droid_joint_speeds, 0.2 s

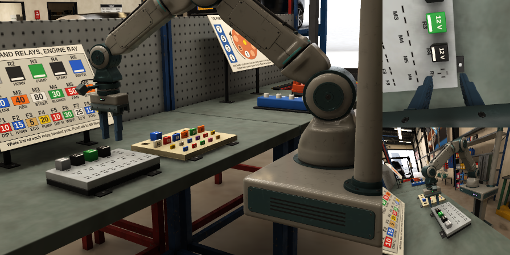R joints -16 43 -2 81 1 56 -75, 635 155 939, -1 0 -100, 100 -2 -1, 43. Torso joints 524. Base. Camera -342 1062 1247, 59 -78 -22, -80 -60 -4

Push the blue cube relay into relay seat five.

[0.40, -0.05, 0.01, 0.07, -0.02, -0.02, -0.39, 0.61, 0.000, 0.000, 0.000, 0.00]
